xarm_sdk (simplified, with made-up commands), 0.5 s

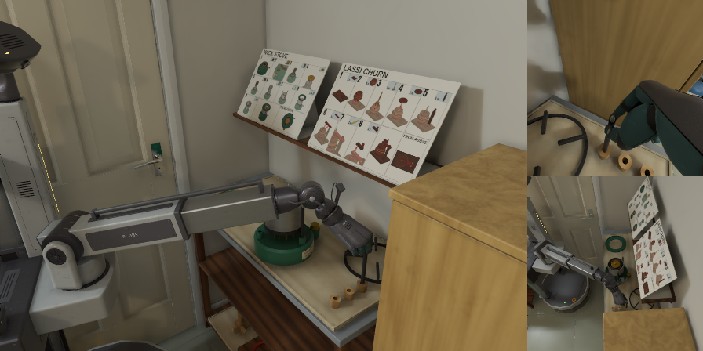R 847 -321 166, 45 15 -88, 35 -94 2, 0, tips 15 38 122, 17 59 122, 7 33 76, -8 28 68, -17 30 59. Base. Camera 291 -1097 845, 28 86 -43, 95 -33 -3
arm.set_servo_cartesian([847.1, -321.0, 165.7, 178.8, -27.9, 20.8])
arm.set_gripper_position(0)
arm.move_thumb(15.4, 38.0, 121.8)
arm.move_index(17.1, 59.1, 121.8)
arm.move_middle(6.5, 32.6, 76.3)
arm.move_ring(-8.1, 28.3, 68.0)
arm.move_little(-16.5, 30.0, 58.5)
base.move(0.0, 0.0, 0.0)

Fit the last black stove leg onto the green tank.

arm.set_servo_cartesian([806.9, -288.0, 211.3, 178.8, -27.9, 18.1])
arm.move_thumb(17.4, 55.7, 114.1)
arm.move_index(19.0, 43.5, 117.1)
arm.move_middle(6.5, 31.6, 70.9)
arm.move_ring(-8.1, 28.3, 63.6)
arm.move_little(-16.4, 30.9, 57.5)
base.move(0.0, 0.1, 0.0)
